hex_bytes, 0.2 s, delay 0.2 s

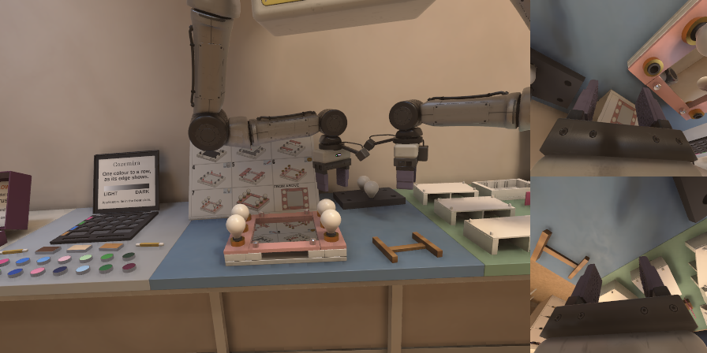R 356 241 812, 0 100 0, 49 0 87, 60. L 172 251 870, 0 100 0, -88 0 -47, 60. Base. Camera 361, -2 24 97, 100 8 0

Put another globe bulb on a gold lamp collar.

6CB8A981C7FA7FE5415D185E5EF8198047F945F5D7800800800
